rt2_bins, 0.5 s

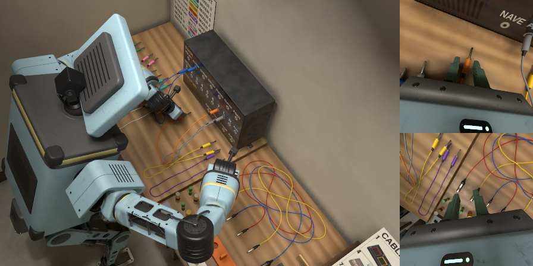R 474 -306 175, 26 27 -93, 70 -71 -1, 30. L 543 109 43, 57 8 -82, 11 -99 -1, 29. Base. Camera -11 -792 1519, 32 43 -84, 84 -53 5

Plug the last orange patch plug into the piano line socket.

0 128 128 128 128 128 128 186 128 126 122 127 131 106 194 128 128 128
